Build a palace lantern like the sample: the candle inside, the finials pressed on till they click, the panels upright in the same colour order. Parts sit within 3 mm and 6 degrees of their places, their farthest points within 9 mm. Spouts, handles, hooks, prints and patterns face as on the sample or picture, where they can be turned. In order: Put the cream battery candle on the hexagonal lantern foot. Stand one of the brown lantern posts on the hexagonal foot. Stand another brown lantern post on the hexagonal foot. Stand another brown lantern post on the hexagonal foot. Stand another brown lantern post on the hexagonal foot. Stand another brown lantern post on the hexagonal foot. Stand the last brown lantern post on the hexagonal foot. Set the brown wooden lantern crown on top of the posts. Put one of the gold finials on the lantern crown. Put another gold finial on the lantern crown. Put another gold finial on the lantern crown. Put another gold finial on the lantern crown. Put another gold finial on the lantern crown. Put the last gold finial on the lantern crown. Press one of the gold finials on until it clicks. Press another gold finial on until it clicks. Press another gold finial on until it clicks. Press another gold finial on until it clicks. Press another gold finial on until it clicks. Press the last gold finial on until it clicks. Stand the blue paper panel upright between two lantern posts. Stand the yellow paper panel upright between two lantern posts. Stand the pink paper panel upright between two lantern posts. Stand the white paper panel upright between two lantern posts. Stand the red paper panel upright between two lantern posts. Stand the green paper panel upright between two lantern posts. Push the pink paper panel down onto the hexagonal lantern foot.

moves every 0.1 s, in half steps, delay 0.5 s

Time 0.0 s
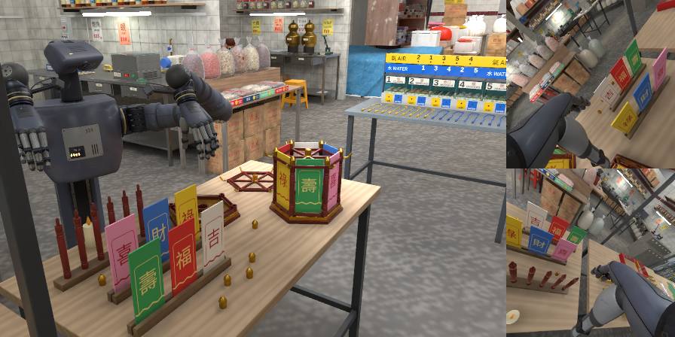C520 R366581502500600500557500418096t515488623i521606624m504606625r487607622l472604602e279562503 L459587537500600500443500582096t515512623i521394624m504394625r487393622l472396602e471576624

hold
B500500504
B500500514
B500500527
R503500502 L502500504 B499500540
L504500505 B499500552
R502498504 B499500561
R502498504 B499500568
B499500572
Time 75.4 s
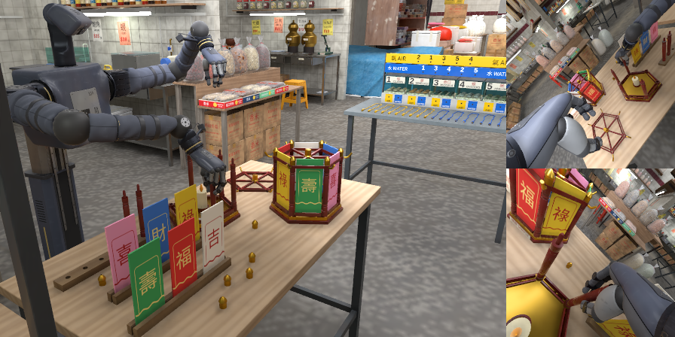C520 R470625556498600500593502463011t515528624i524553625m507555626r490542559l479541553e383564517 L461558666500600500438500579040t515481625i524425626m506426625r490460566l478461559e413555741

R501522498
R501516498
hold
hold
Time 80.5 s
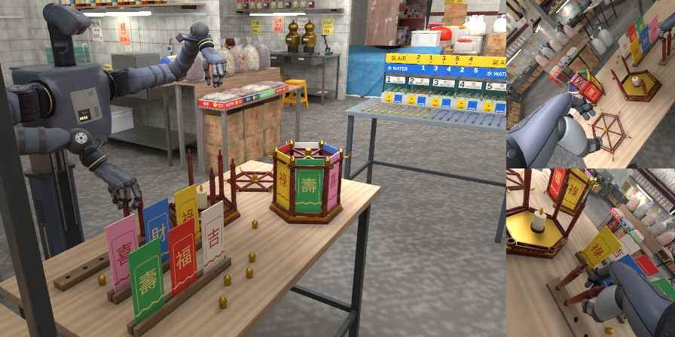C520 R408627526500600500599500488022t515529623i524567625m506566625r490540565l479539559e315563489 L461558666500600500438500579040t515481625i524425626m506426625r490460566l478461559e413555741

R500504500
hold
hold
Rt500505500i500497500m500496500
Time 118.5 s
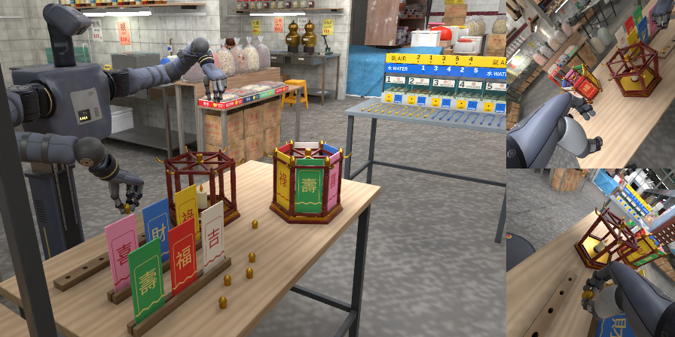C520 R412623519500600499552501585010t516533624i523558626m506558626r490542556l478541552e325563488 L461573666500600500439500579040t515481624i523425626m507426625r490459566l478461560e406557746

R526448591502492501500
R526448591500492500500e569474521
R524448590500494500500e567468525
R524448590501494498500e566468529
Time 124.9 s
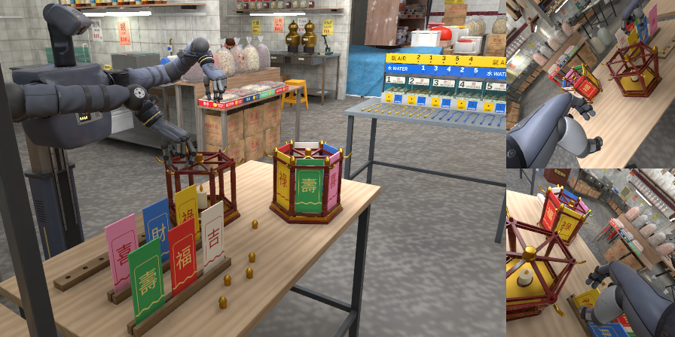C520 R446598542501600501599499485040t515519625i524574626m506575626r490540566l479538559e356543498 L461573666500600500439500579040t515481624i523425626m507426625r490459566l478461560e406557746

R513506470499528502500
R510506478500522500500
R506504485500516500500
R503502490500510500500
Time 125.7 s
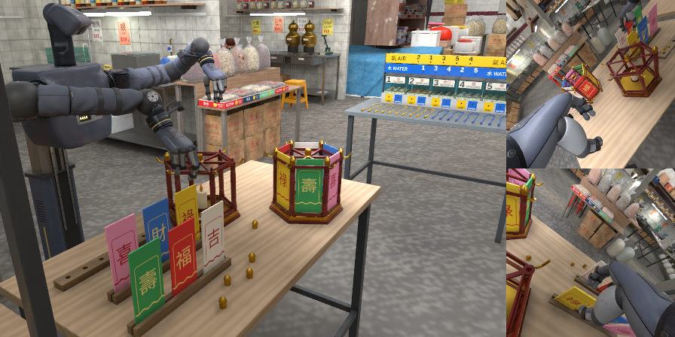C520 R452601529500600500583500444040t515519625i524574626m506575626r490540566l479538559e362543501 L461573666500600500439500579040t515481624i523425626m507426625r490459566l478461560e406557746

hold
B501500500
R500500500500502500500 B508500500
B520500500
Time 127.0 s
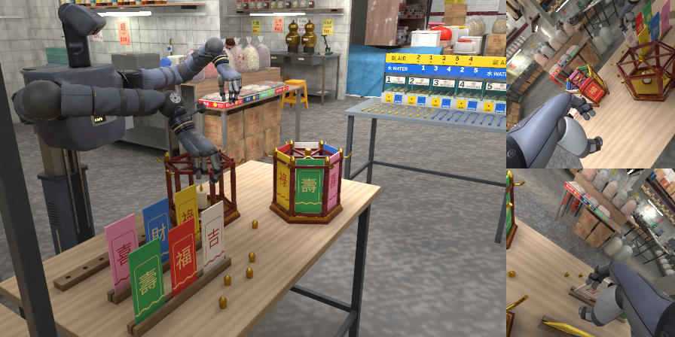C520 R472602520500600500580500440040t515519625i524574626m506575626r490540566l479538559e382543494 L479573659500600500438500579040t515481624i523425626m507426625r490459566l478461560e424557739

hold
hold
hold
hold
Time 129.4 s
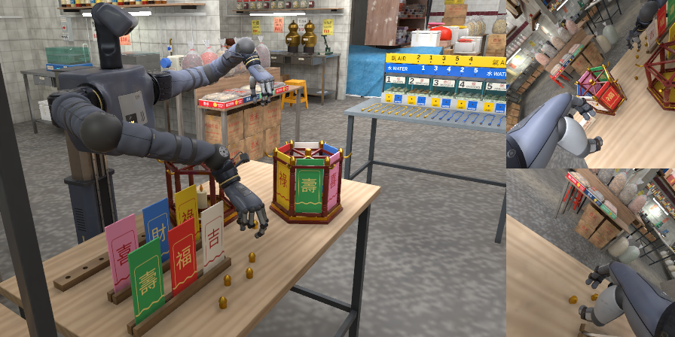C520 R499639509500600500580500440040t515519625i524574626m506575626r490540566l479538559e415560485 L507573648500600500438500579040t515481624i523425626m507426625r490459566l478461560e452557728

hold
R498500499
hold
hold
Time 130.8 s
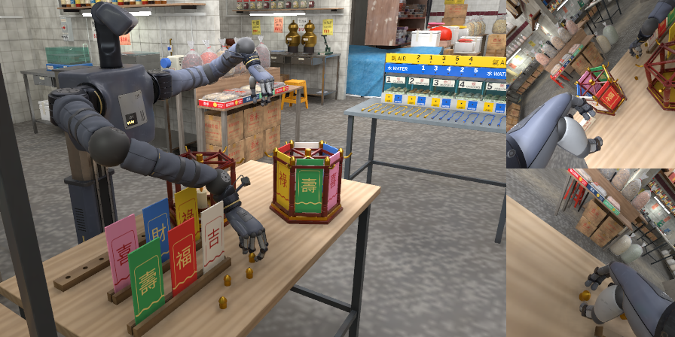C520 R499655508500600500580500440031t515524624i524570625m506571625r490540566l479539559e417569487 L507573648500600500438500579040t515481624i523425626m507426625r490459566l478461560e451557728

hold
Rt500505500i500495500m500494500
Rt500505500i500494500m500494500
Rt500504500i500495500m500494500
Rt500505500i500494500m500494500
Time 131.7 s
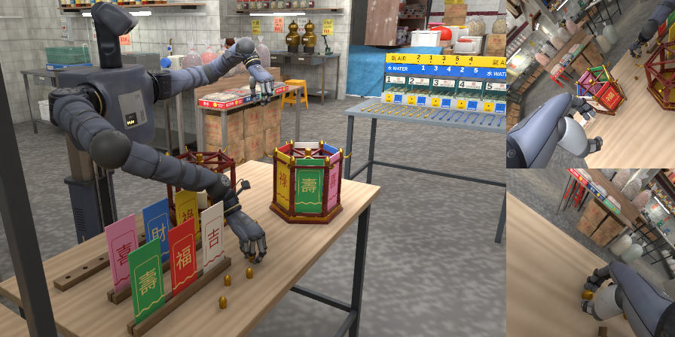C520 R500657508500600500580500440017t515531625i524563626m506562626r490540566l478539560e417571488 L507573648500600500438500579040t515481624i523425626m507426625r490459566l478461560e451557728

R500498500t501513496i499496498m500495497r500500497l501500497
R499480502i499495498r500500497l501500497e501486498
R499458502i499494498r500500497e497472494
R494436510500492500500r500500497l500500498e487462486
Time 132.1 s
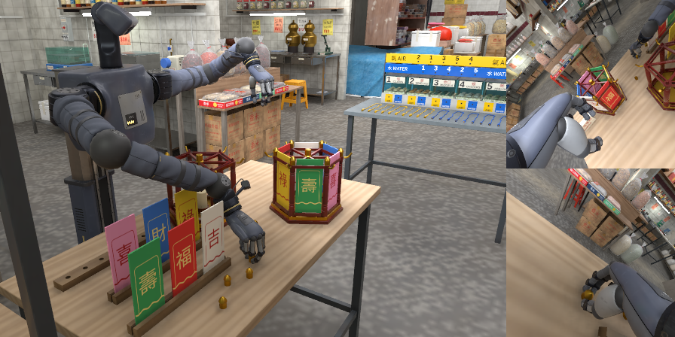C520 R500657508500600500580500440011t515531625i524558626m506558626r490540566l478539560e417570487 L507573648500600500438500579040t515481624i523425626m507426625r490459566l478461560e451557728

R486420520500484500500r500500497l500500498e481454482
R479422532500476500500e475452479
R473432542500468500500r500501497l500501498
R467442548499462502500
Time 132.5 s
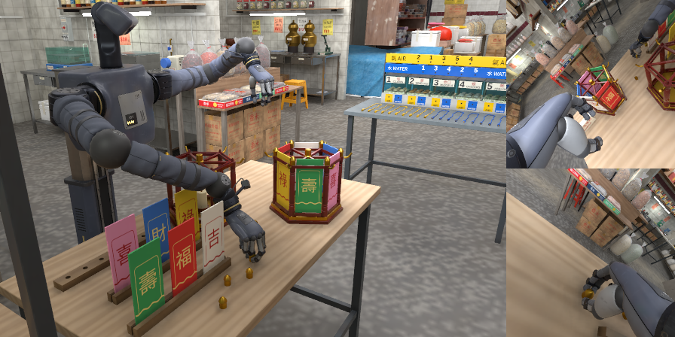C520 R500655508500600500580500440010t515534624i524559625m506559625r490540563l479539557e417569487 L507573648500600500438500579040t515481624i523425626m507426625r490459566l478461560e451557728

R470442547500462500500
R468444546502464501500r499501498l500501498
R467444548502462501500e474466489
R469442549500462500500e478460494
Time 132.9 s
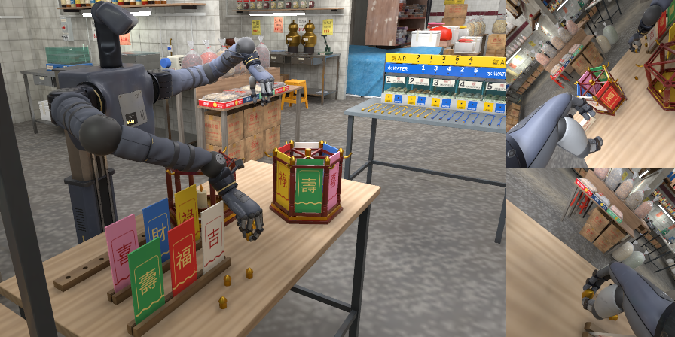C520 R497639512501600500586500449009t515534624i524559625m507559625r490540560l479539554e413560483 L507573648500600500438500579040t515481624i523425626m507426625r490459566l478461560e451557728

R470442547500464500500r500502499l500501499
R470444547501464503500
R470444547502462501500
R468444546502462501500
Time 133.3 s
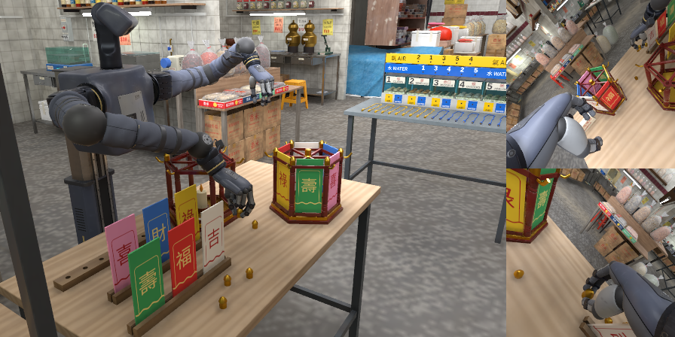C520 R490627523500600500597500475009t515534624i524559625m507559625r490541558l479540552e406553480 L507573648500600500438500579040t515481624i523425626m507426625r490459566l478461560e452557728

R468442546500464500500
R470442547500464500500
R469444549502462501500e493470505
R469444549502462501500
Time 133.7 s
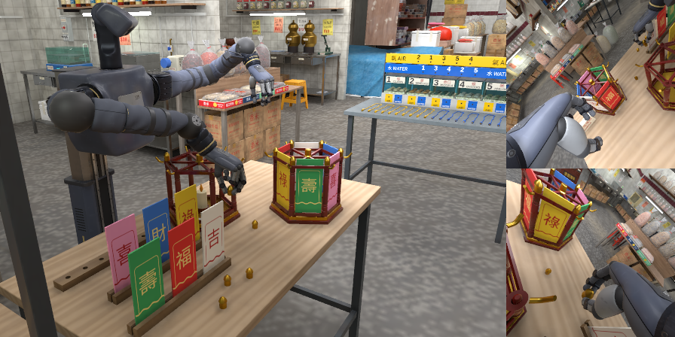C520 R483614533500600500600500503009t515534624i524559625m507559625r490542556l478542551e402545479 L507573648500600500438500579040t515481624i523425626m507426625r490459566l478461560e452558728

R470448547500464500500
R471474541499468502500
R477502535500472500500
R488526521502484501500
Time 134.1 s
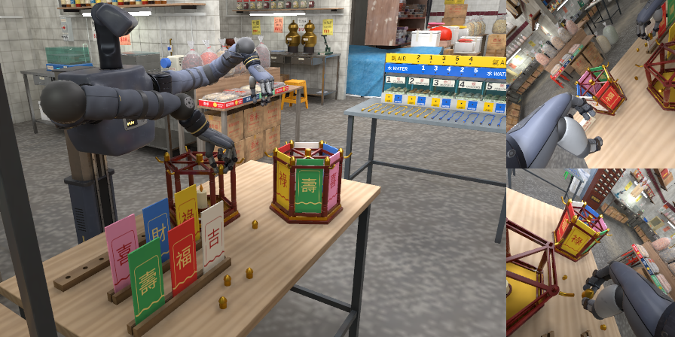C520 R477603542501600500596500528009t515534624i524559625m507559625r490543556l478542551e398540478 L507573648500600500438500579040t515481624i523425626m507426625r490459566l478461560e452558728

R497538505502494501500
R498532499
R498518499
hold
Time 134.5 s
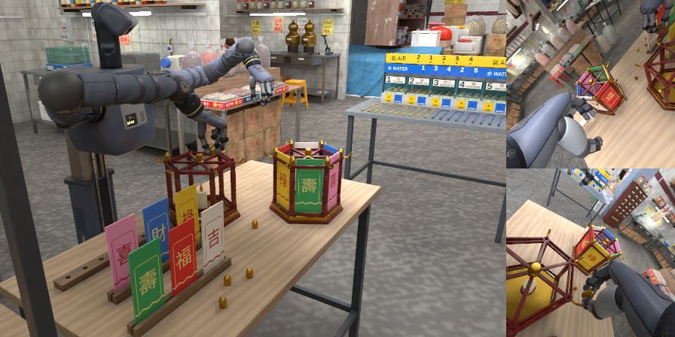C520 R469592554500600500583500555009t515534624i524559625m507559625r490543556l478542551e398535479 L507573648500600500438500579040t515481624i523425626m507426625r490459566l478461560e452557728

R500502500
hold
hold
R501508498
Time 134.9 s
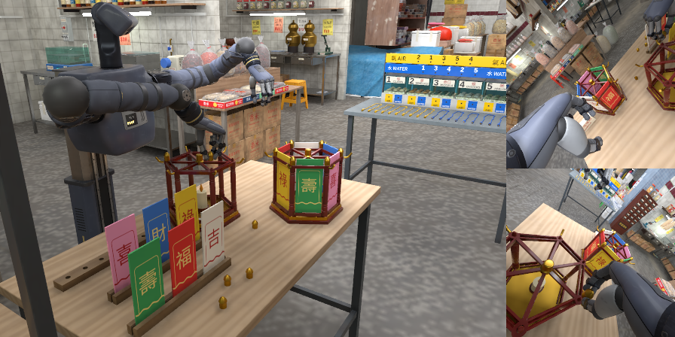C520 R468598557500600500579500562009t515534624i524559625m507559625r490543556l478542551e399539479 L507573648500600500438500579040t515481624i523425626m507426625r490459566l478461560e452557728

R502514497501500498500
R500514496504500498500
R500514496t502511497i498494498
R501516498e502500501
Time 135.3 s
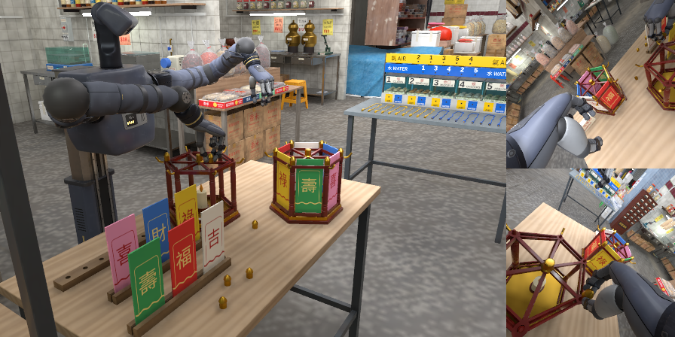C520 R468599557500600500579500562009t515534624i524559625m507559625r490543556l478542551e400539479 L507573648500600500438500579040t515481624i523425626m507426625r490459566l478461560e452557728

R500516500
R500514500
R500512500
hold
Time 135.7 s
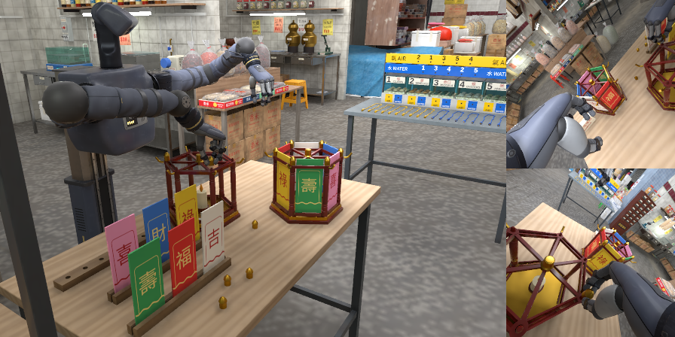C520 R468602556501600502579498562009t515534624i524559625m507559625r490543556l478542551e399541478 L507573648500600500438500579040t515481624i523425626m507426625r490459566l478461560e452557728

hold
R500500500
hold
Rt501508498i499495499m500496499
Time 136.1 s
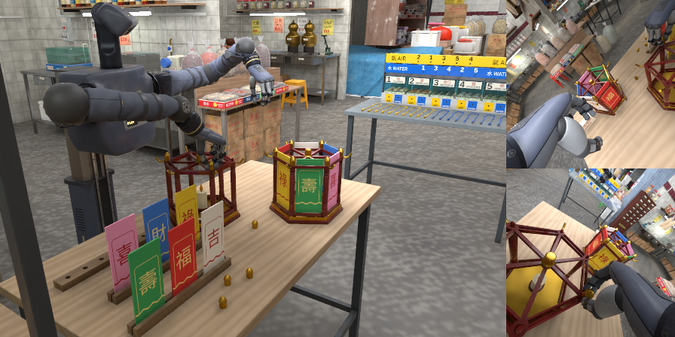C520 R468605556501600502579498562010t516534624i524559625m507558625r490543556l478542551e399541478 L507573648500600500438500579040t515481624i523425626m507426625r490459566l478461560e452557728

Rt500503500i500498500m500499500
R500498500t500499500i500501500m500501500
Rt500498500i500502500m500502500
R500498500t500497499i500504499m500503499
Rt500496500i500504500m500504500
R500498500t500489500i500512500m500513500r500498504l500498504
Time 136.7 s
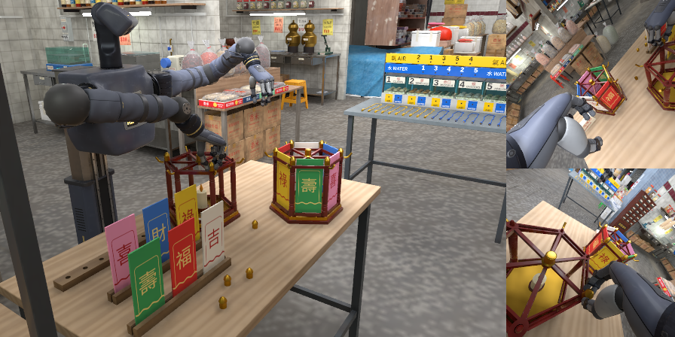C520 R468605556501600502579498562010t516534624i524559625m507558625r490543556l478542551e400542478 L507573648500600500438500579040t515481624i523425626m507426625r490459566l478461560e452557728

Rt500489500i500511500m500512500r500499504l500499503
R498496499i500509500r500498507l501498506
R498484499m500504500
R500466500r500500504l500500503
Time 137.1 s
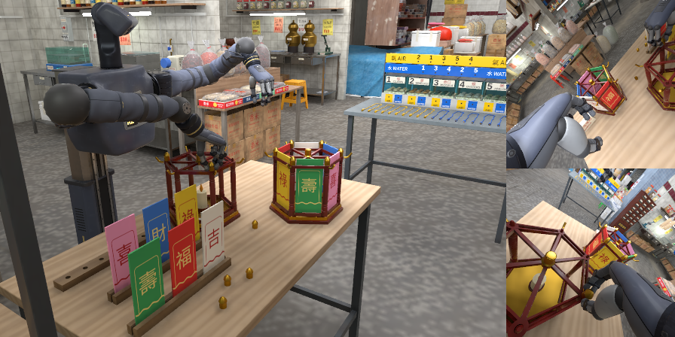C520 R468605556501600502579498562014t515532625i524561626m507560625r490543556l478542551e400542478 L507573648500600500438500579040t515481624i523425626m507426625r490459566l478461560e452557728

R506444501500496500500r500500502l500500502
R515436502500490500500r500500502l500500502
R530470504500480500500l501499502
R545514506499470502500r500500502
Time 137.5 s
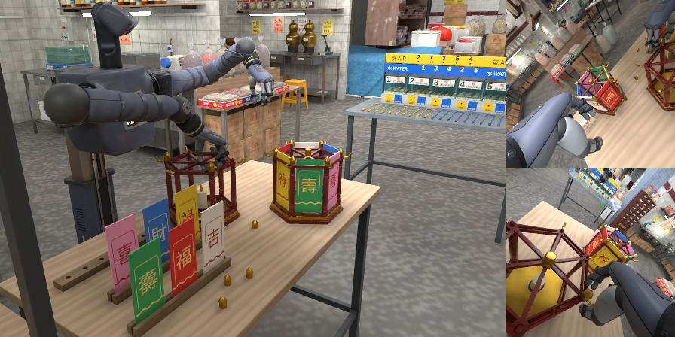C520 R468605556501600502579498562037t515521624i524573625m507573625r490541560l478540554e399542478 L507573648500600500438500579040t515481624i523425626m507426625r490459566l478461560e452557728

R554540503499466502500
R554546503498464499500
R551548504498464499500e553540524
R551548504498466499500
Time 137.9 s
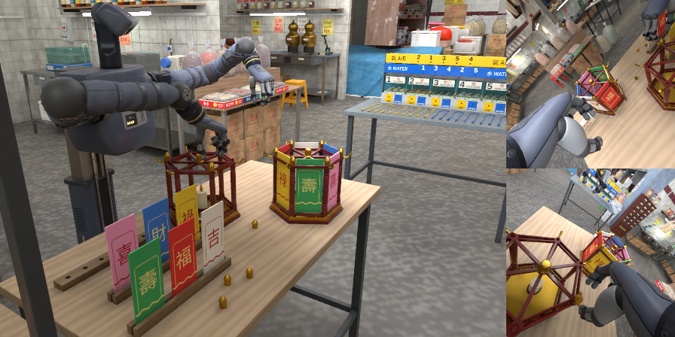C520 R470594556501600502576498564040t515519624i524574625m507574625r490541564l478540558e399538479 L507573648500600500438500579040t515481624i523425626m507426625r490459566l478461560e452557728

R553548505499466497500
R551552504500464500500
R551564504500464500500
R549578503498468499500e551552548
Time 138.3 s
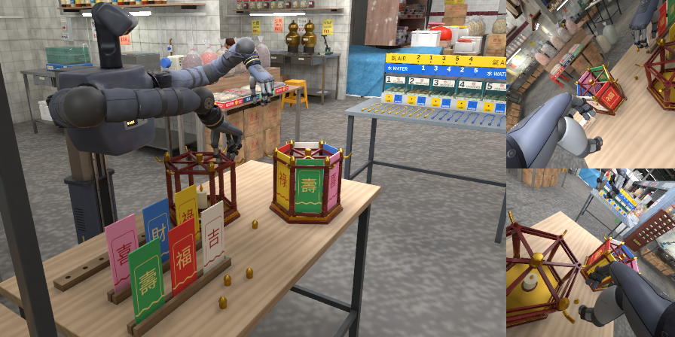C520 R481600557500600501558499581040t515519624i524574625m507574625r490541566l479539559e409545483 L507573648500600500438500579040t515481624i523425626m507426625r490459566l478461560e452557728

R537590503498474499500e542552547 Le500500500
R529594503498480499500e530560543
R516592500499488497500e520552533
R505588499
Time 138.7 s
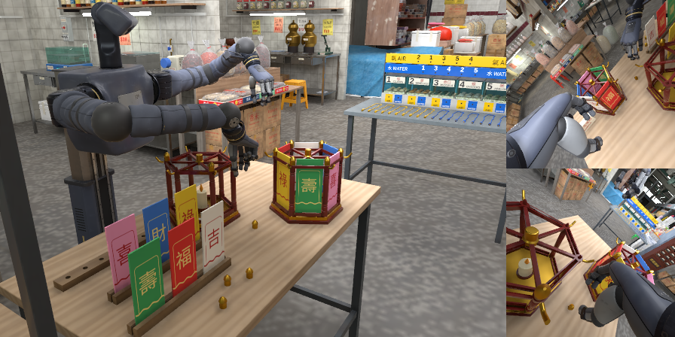C520 R492611558499600501535499594040t515519624i524574625m507574625r490541566l479539559e421556490 L507573648500600500438500579040t515481624i523425626m507426625r490459566l478461560e452557728

R503564499498498499500
R502544501
R502526501
R500514500
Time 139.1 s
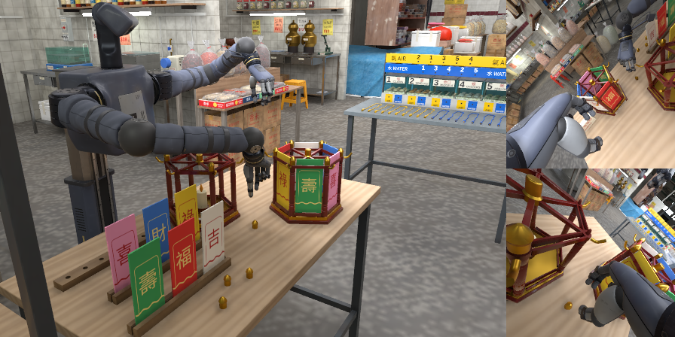C520 R501630559499600500515500599040t515519624i524574625m507574625r490541566l479539559e431568501 L507573648500600500438500579040t515481624i523425626m507426625r490459566l478461560e452557728

hold
hold
hold
R499516495t500504500i500496500m500496500
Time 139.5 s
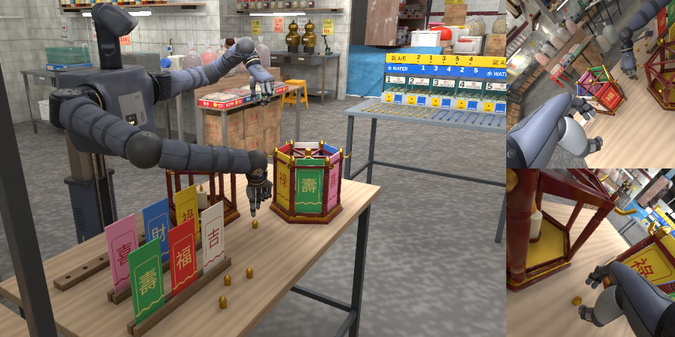C520 R502645559499600500512500599040t515519624i524574625m507574625r490541566l479539559e433577505 L507573648500600500438500579040t515481624i523425626m507426625r490459566l478461560e452558728

R500534493501500498500t500505500i500495500m500495500
R499542495i500495500
R499538497i500499500m500499500
R501526498t500506499i499497499m500497499r500500498l500501498
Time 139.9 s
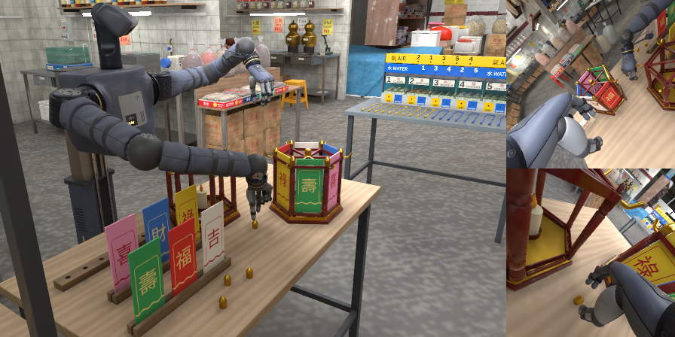C520 R502647559500600500512501599040t515519624i524574625m507574625r490541566l479539559e433578505 L507573648500600500438500579040t515481624i523425626m507426625r490459566l478461560e452558728

R500514500t499500500i500499500m500499500r500499500l500501500
R499506502t500504499i500497499m500497499r500500499l500500499
R499502502t500500501i500501500m499500500r500500501l500500501
Rt500499500
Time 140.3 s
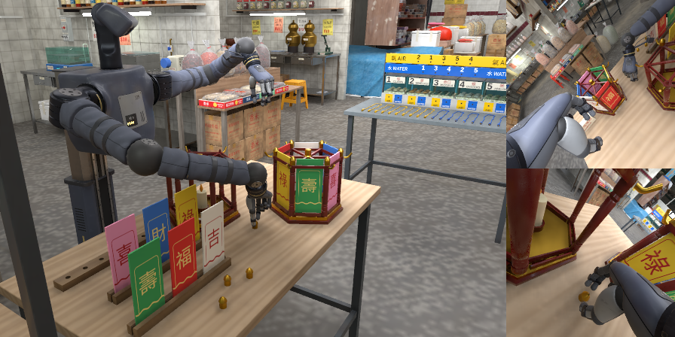C520 R501654558500600500512500599031t515524624i524569625m507570625r490541566l479539559e432582506 L507573648500600500438500579040t515481624i523425626m507426625r490459566l478461560e452558728

Rm500501501l500500501
Rt500503500i500498501m500497501
Ri500497500
Ri500496500m500495500
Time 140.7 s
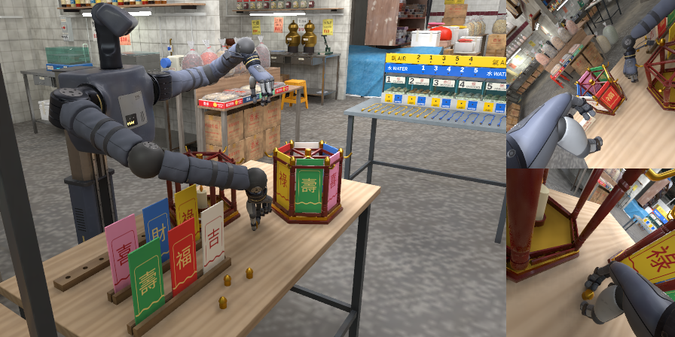C520 R502657558500600500512500599026t515527624i524567625m507568625r490540565l479539559e432584507 L507573648500600500438500579040t515481624i523425626m507426625r490459566l478461560e452558728

Rt500504500i500495500m500495500
Rm500495500
Rt500503500i500496500m500495500
Rt500503500i500495500m500495500
Rt500501500i500495500m500499500
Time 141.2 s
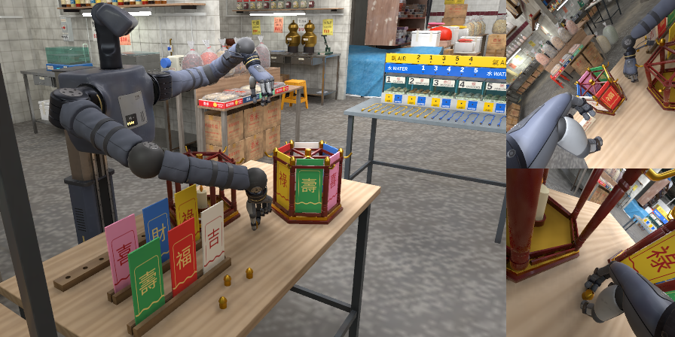C520 R502657558500600500512500599022t515529624i523566625m506565625r490540566l478539560e432584508 L507573648500600500438500579040t515481624i523425626m507426625r490459566l478461560e452558728

Rt500499500i500495500
Rt500502500i500499500m500498499
Rt500507498i500499499m500495498r500500499l501500499
Rt501511497i499498499m500494498r500500497l501500497
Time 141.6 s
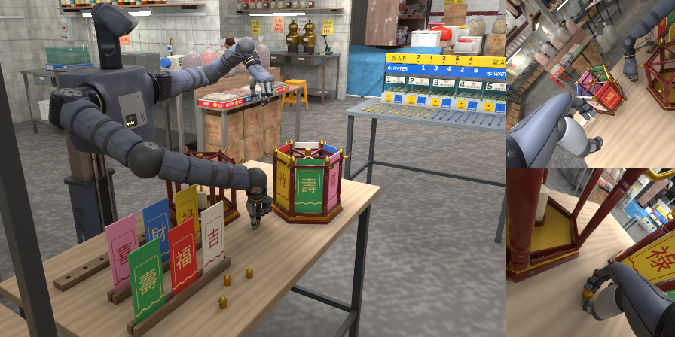C520 R502657558500600500512500599015t515532624i523562625m506561626r490540566l478539560e432584508 L507573648500600500438500579040t515481624i523425626m507426625r490459566l478461560e452558728

R500498500t500508498m500496499e502492501
R500482500t500508498i499496499m500496498r500500497e503480495
R500462500m500495498r500500497l500500498e500476488
R500438500l500500498e497468482
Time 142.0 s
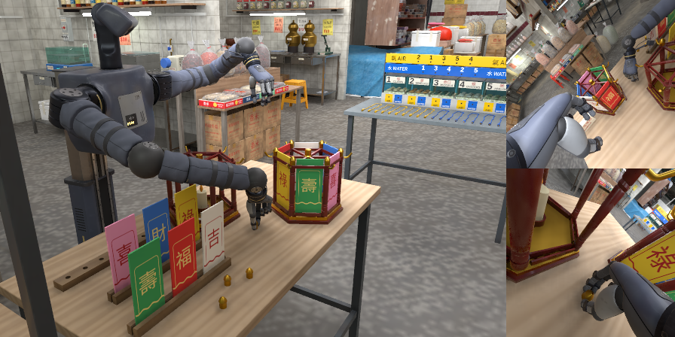C520 R502657558500600500512500599013t515531625i524558626m506559626r490540566l478539560e432584507 L507573648500600500438500579040t515481624i523425626m507426625r490459566l478461560e452558728

R500418500r500500497l500500498e498458480
R499404497r500500497l500501498e497446477
R497398501e498444480
R495394504r500501498l500501498e497446485
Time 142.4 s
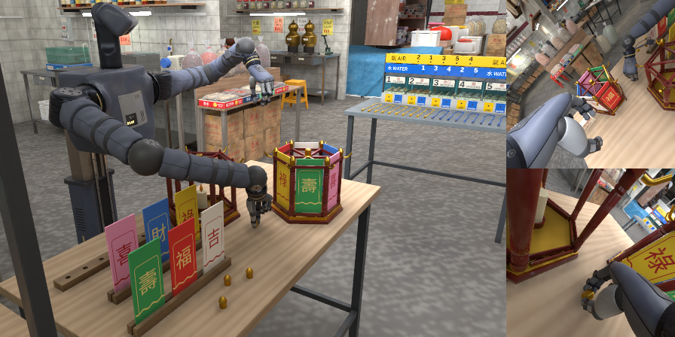C520 R502654558500600500512500599011t516533624i523559626m506558626r490540563l479539557e432582507 L507573648500600500438500579040t515481624i523425626m507426625r490459566l478461560e452557728

R492394509502498501500e499448490
R487398515500494500500e500446493 Le500502500
R479404525499490502500r499501499l500501499e498450496
R470408536499486502500e499452502
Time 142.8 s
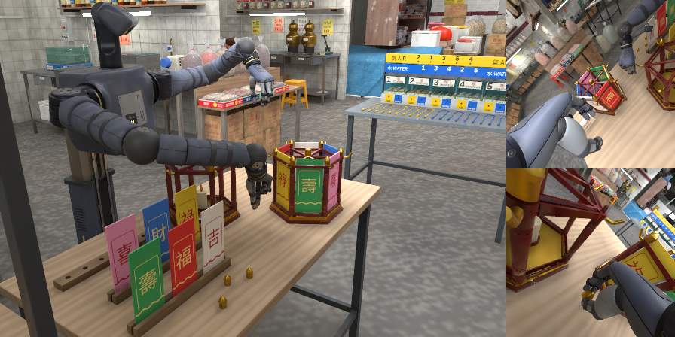C520 R502636558501600500512500599010t516533624i523558626m506558626r490540559l479540554e432573503 L507573648500600500438500579040t515481624i523425626m507426625r490459566l478461560e452557728

R461414547502484501500e501454503 Le501502498
R453426554502482501500r500501499
R451434557500480500500t500509498l500500499
R453468554499480502500r500501499
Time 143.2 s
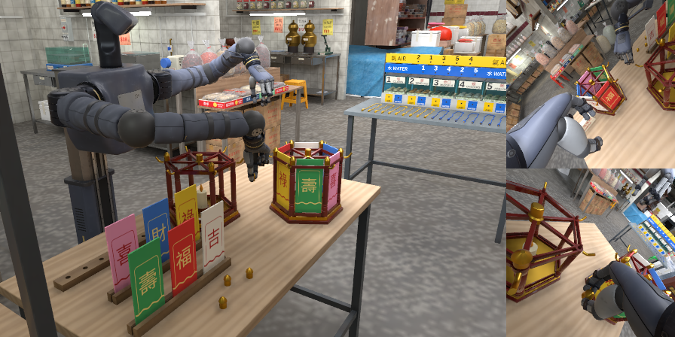C520 R499613561501600500509500600010t516533624i523558626m506558626r490541558l478541552e431561500 L507573648500600500438500579040t515481624i523425626m507426625r490459566l478461560e451557728

R462500545500482500500r500501499
R479524527502490501500t500509497
R493534508e503512502
R498528499
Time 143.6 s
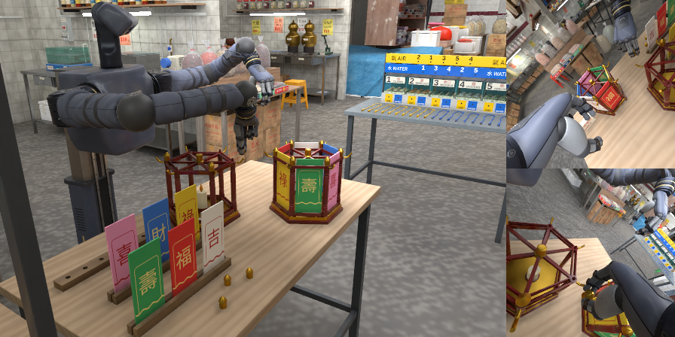C520 R490595571501600500496500600010t516533624i523558626m506558626r490542557l478542552e431551500 L507573648500600500438500579040t515481624i523425626m507426625r490459566l478461560e452557728

R499514497
R500506500
hold
hold
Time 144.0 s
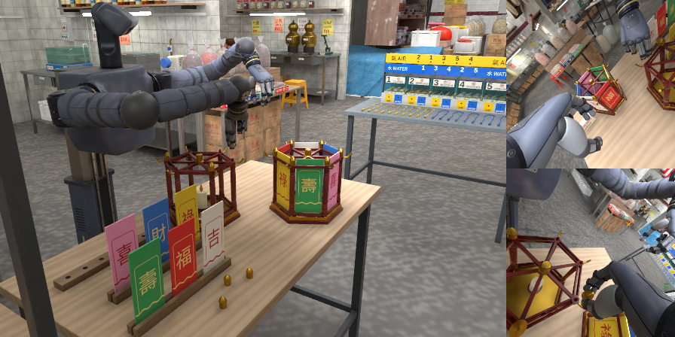C520 R484596579500600500486500599010t516533624i523559626m506558626r490543556l478542551e432551502 L507573649500600500438500579040t515481624i523425626m507426625r490459566l478461560e452557728

hold
R501508498501500498500
R500514500504500498500
R500516500505500499500
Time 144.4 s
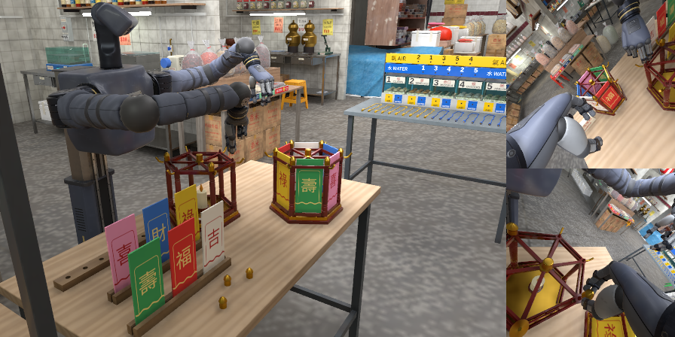C520 R483599579500600500486500599010t516533624i523559626m506558626r490543556l478542551e432552502 L507573648500600500438500579040t515481624i523425626m507426625r490459566l478461560e452557728

R500514500
R500516500
R500516500
R500514500
